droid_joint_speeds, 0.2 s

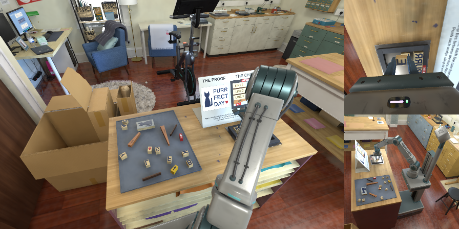R joints 45 43 -1 88 1 50 -135, 463 -409 77, -1 1 -100, 100 -2 -1, 29. Torso joints 561. Base. Camera 4 126 719, 72 -21 -67, -29 -96 0

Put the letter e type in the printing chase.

[0.16, 0.41, -0.01, -0.77, -0.02, 0.36, -0.17, 1.00, 0.001, 0.000, 0.000, 0.00]
